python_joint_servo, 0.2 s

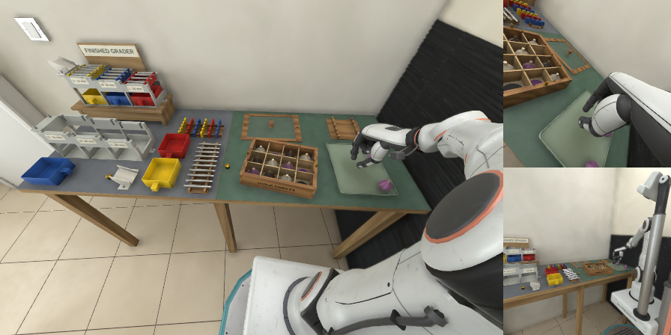R joints 35 -4 120 33 60 -103, 525 -144 109, 9 4 -99, 90 41 10, 3, tips 21 49 176, 22 85 178, 9 62 105, -14 57 94, -31 55 84. Torso joints 373. Base. Camera 16 168 614, 63 10 -77, 16 -99 0
arm.servo_j([0.610, -0.067, 2.088, 0.574, 1.043, -1.799])
arm.gripper.move(0.003)
arm.move_thumb(0.021, 0.049, 0.176)
arm.move_index(0.022, 0.085, 0.178)
arm.move_middle(0.009, 0.062, 0.105)
arm.move_ring(-0.014, 0.057, 0.094)
arm.move_little(-0.031, 0.055, 0.084)
torso.move(0.373)
base.move(0.000, 0.000, 0.000)

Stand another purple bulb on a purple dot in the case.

arm.servo_j([0.733, -0.014, 2.027, 0.534, 1.085, -1.830])
arm.move_index(0.022, 0.084, 0.178)
arm.move_middle(0.009, 0.062, 0.106)
arm.move_little(-0.030, 0.056, 0.084)
